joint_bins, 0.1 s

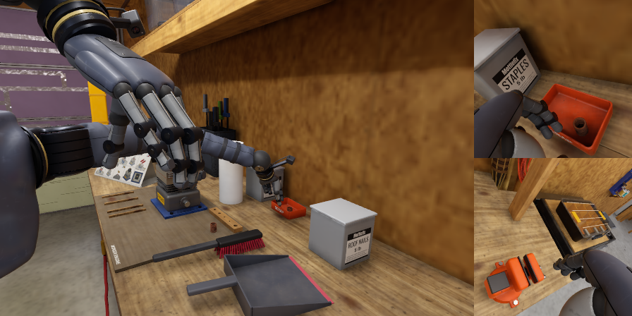R joints 126 8 -83 97 -90 97 -90, 435 73 404, 0 0 -100, 100 0 0, 96, tips 15 -12 123, 21 106 124, 4 106 125, -13 107 122, -28 104 102. L joints 97 86 -120 60 61 -52 100, 402 832 75, 28 7 -96, 22 -97 0, 27, tips 15 -25 124, 24 -68 125, 6 -68 125, -10 -41 62, -22 -39 56. Torso joints 721. Base. Camera 639 -158 482, -38 90 -23, 92 39 1

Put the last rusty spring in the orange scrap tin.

128 128 128 128 128 128 128 255 128 128 128 128 128 128 128 128 128 128 128 128 128 128 128 130 142 134 154 114 113 134 74 128 128 128 128 128 128 128 128 128 128 128 128 128 128 129 128 128 128 128
